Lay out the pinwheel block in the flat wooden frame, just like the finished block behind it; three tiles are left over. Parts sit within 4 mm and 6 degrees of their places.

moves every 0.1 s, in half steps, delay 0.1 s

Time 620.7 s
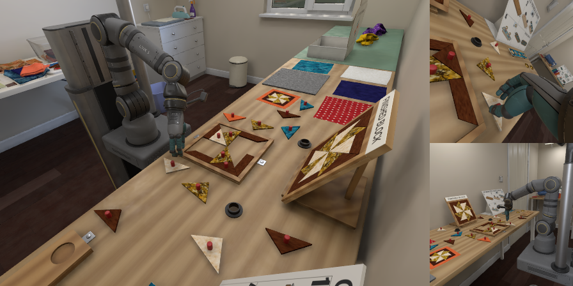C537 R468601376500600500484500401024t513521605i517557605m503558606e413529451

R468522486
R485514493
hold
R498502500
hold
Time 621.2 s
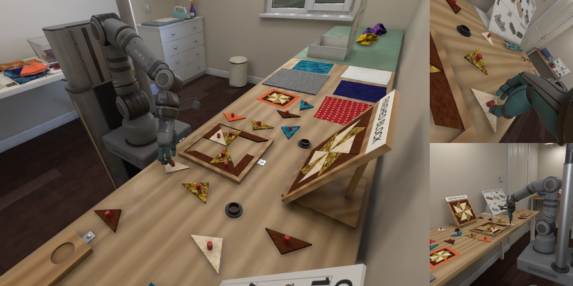C537 R463605375500600500480500402024t513521605i517557605m503558606e413529451

hold
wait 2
R500512498t500507500i500494500m501494500
R500524498
R500530498i500494500m500494500
R500524498t500506500i500494500m500494500
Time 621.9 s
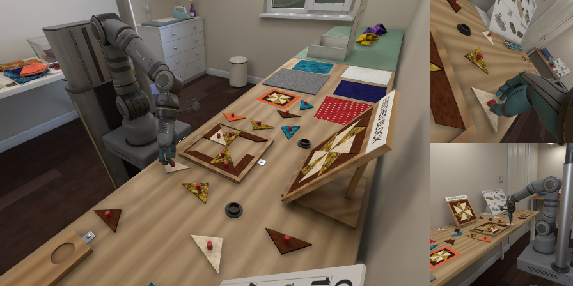C537 R463607375500600500480500402014t513527605i517552606m504553606e414529450

R500516500t500502499i500498499m500499499
Rt500505498i500496499m500498499
Rt500505498
Rm500498500
R500500498i500496499
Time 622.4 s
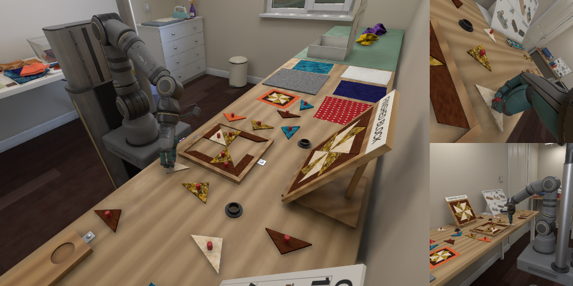C537 R463609375500600500480500402007t513530604i518550605m503550605e414529449

R500498498
R500486498
R502472500
R517456505500490500500
R534448512500480500500
R553452522500466500500
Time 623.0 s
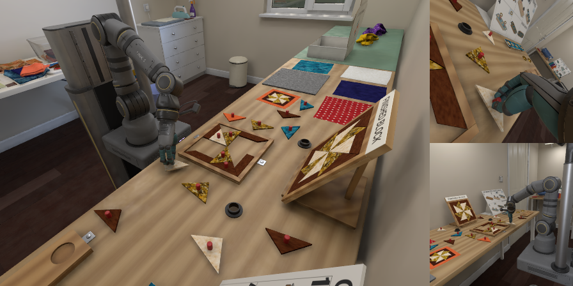C537 R465605375500600500482500402006t512530604i518549605m503549605e412529451

R566464528500458500500
R573480532500454500500t502504499
R576490530500452500500
R578496530502452500500
R576498530502452498500
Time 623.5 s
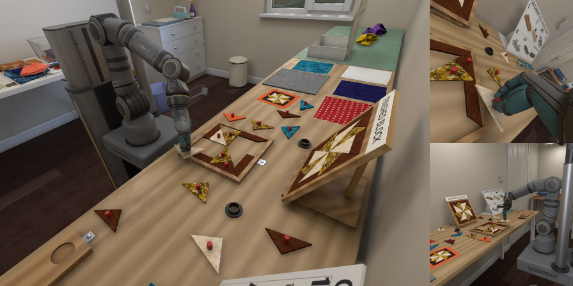C537 R479599382499600499513500401006t513530604i518549605m503549605e412529451

R570502529502456498500
R558504525500462498500
R545506518500470500500
R532510512500478500500
R519508508
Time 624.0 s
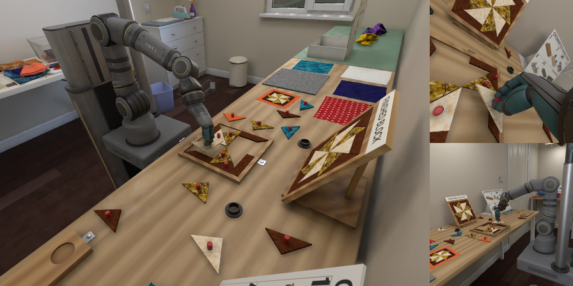C537 R491599387500600500539500408006t513530604i518549605m503549605e414529449

hold
hold
hold
hold
R500512500491496494500
R502524502484492489500
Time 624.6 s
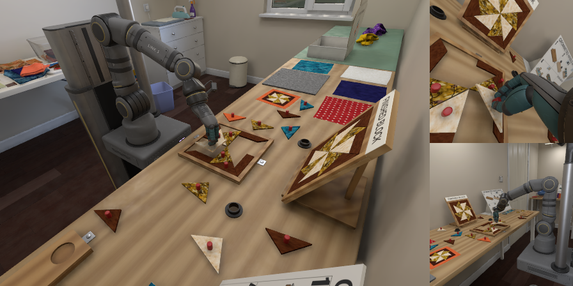C537 R493600388500600500544500410006t513530604i518549605m503549605e415529448

R499532504482492487500
R499530506486496487500
R498522502492498490500
R496512499
R497504495500500498500
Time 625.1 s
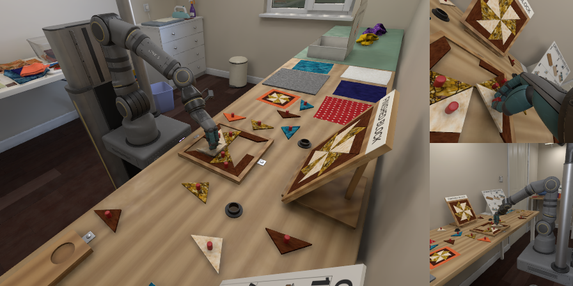C537 R494605389508599490547487413006t513530604i518549605m503549605e413529450

R497502495504500503500
R501504496507500507500
R503506496508500512500
R505510495510500514500
R505510495510500514500
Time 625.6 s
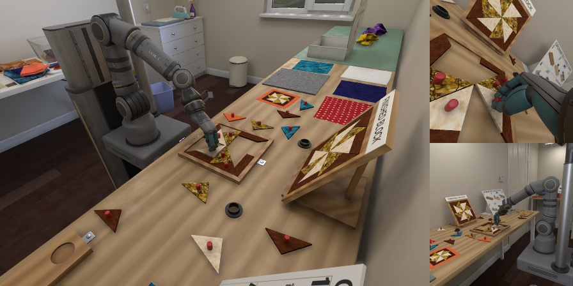C537 R493607388504600493547492412006t513530604i518549605m503549605e415529448

hold
R502504498
hold
hold
hold
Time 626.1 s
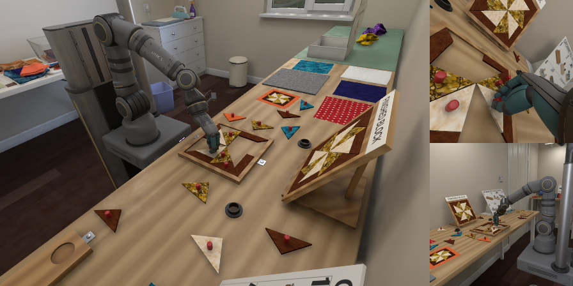C537 R494608388499600496548497412006t514530604i518549605m503549605e417529447

Rt500502500i500498500
R498498498t499500500i500501500
Rt500499500m500501500
R498494498t500498500i500502500m500502500
R500484498t500498500i500502500m500503500
R498470498t500497500i500503500m500504500
R484454485500506500500t500493500i500507500m500507500
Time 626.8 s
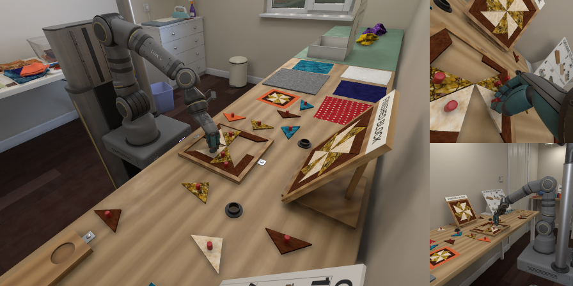C537 R494606388499600496548497412011t513528604i518551606m503551605e417529447

R467446470500514500500m500506500
R441450444502526500500
R420462426502536500500
R404478413502542500500
R399490408500546500500
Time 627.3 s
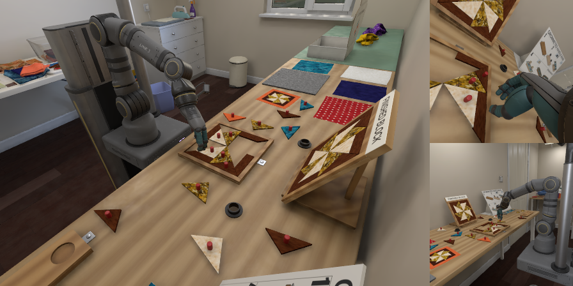C537 R481597377499600498531498405024t513521604i518558606m503557605e412529450

R397498408500546500500
R397500408500546500500
R397500408502546500500
R397500406502546498500
R397500406500546498500
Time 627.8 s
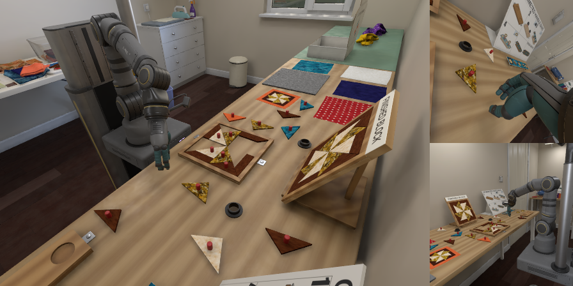C537 R462596359499600499501499400024t513521604i518558606m503557605e414529447

R397504406500544500500
R397510408500544500500
R398516410500544500500
R409524420500540500500
R423532431500534500500
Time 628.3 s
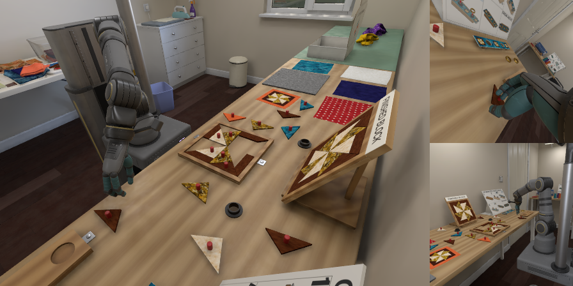C537 R440598339500600500468500405024t513521604i518558606m503557605e420530438

R448534452500524500500
R467534470498514500500
R484522485
hold
R500502498500502500500
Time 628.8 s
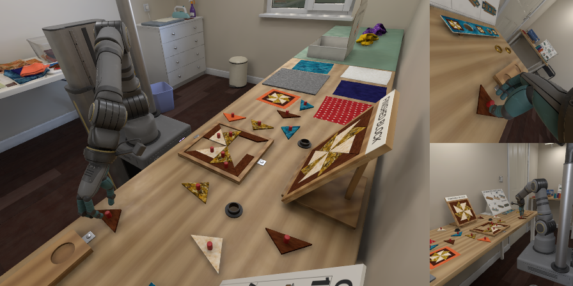C537 R431604331500600500455500411024t513521604i518558606m503557605e424532428

hold
R502500500
hold
R500508500t499505500i500494500m500495500
R500520500
R500528500t500505500i500493500m500495500
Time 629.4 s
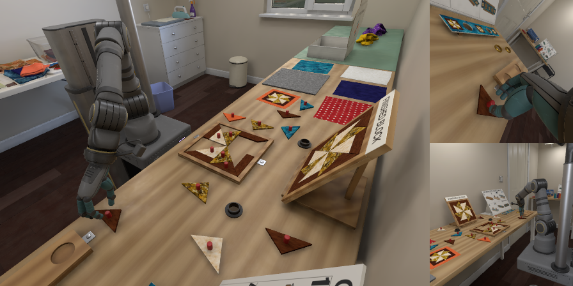C537 R431605331500600500455500411020t513523605i518555606m503555605e424532428

R500526500t500505500i500493500m500495500
R500518500t500504500m500495500
Rt500504500m500495500
Rt500501500i500497499m500500499
R500502500t500503498i499496498m500501499
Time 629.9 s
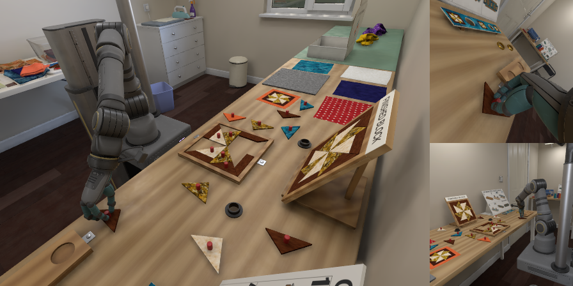C537 R431609331500600500455500411007t513529605i518548606m503548605e425532427

Rt500503499
Rt500505499i500496499m500498500
R502492500i500498500m500496499
R502478500
R509460504500494500500m500496499
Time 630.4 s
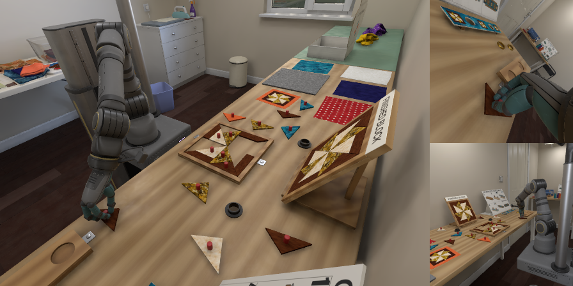C537 R431609331500600500455500411004t513530604i518544605m503549605e425532427

R526444515500488500500
R550440527500476500500
R575444544500466500500
R592458555500456500500
R601474561500452500500
